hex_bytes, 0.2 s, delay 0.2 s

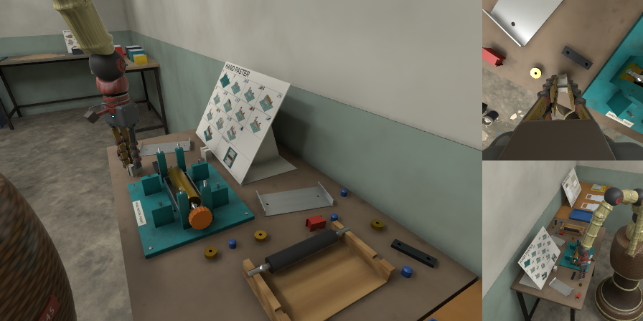R -336 387 711, 0 100 0, 86 0 -51, 21. Base. Camera 433, -2 49 87, 100 3 0

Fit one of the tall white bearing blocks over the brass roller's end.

800800800800800800ED2800800800
